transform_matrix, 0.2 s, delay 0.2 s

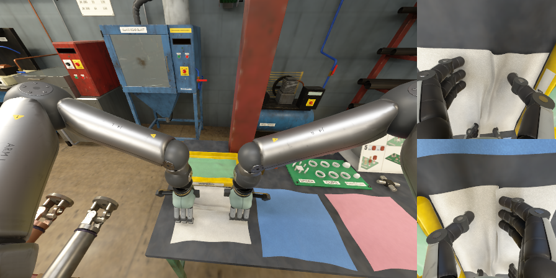R 425 -75 9, 9 0 -100, -100 -3 -9, 39, tips 0 -30 145, 23 28 147, 0 27 146, -23 28 146. L 408 118 10, 9 0 -100, 100 3 9, 70, tips 0 45 145, 23 -43 146, 0 -43 147, -23 -43 146. Base. Head 6 37. Camera 140 9 562, 79 8 -61, 10 -100 0
right matrix: 0.026 -0.995 0.092 0.425 -1.000 -0.026 0.003 -0.075 -0.001 -0.092 -0.996 0.009; gripper: 0.039; thumb: 0.000 -0.030 0.145; index: 0.023 0.028 0.147; middle: 0.000 0.027 0.146; ring: -0.023 0.028 0.146
left matrix: -0.026 0.995 0.095 0.408 1.000 0.027 -0.001 0.118 -0.003 0.095 -0.995 0.010; gripper: 0.070; thumb: 0.000 0.045 0.145; index: 0.023 -0.043 0.146; middle: 0.000 -0.043 0.147; ring: -0.023 -0.043 0.146
base: 0.000 0.000 0.000
head: 0.098 0.650

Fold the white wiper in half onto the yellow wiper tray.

right matrix: 0.025 -0.995 0.097 0.426 -1.000 -0.025 0.007 -0.075 -0.005 -0.097 -0.995 0.007; gripper: 0.041; thumb: 0.000 -0.029 0.145; index: 0.023 0.027 0.147; middle: 0.000 0.028 0.146; ring: -0.023 0.028 0.147
left matrix: -0.026 0.994 0.103 0.410 1.000 0.027 0.000 0.118 -0.002 0.103 -0.995 0.008; gripper: 0.059; thumb: 0.000 0.038 0.145; index: 0.023 -0.036 0.147; middle: 0.000 -0.036 0.147; ring: -0.023 -0.036 0.146
